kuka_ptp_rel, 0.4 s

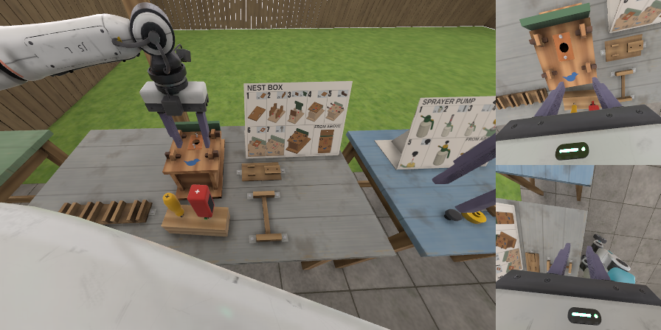R joints 131 59 -108 116 -63 98 127, 369 -264 327, 0 0 -100, -95 -32 0, 40. L joints 103 59 -95 110 -82 94 69, 428 276 229, 1 1 -100, 30 -95 0, 70. Torso joints 381. Base. Head 17 52. Camera 142 22 564, 59 18 -78, 29 -96 0

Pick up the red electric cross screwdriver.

L: PTP_REL {A1 3.31, A2 0.29, A3 3.33, A4 15.23, A5 6.02, A6 1.24, A7 13.75}
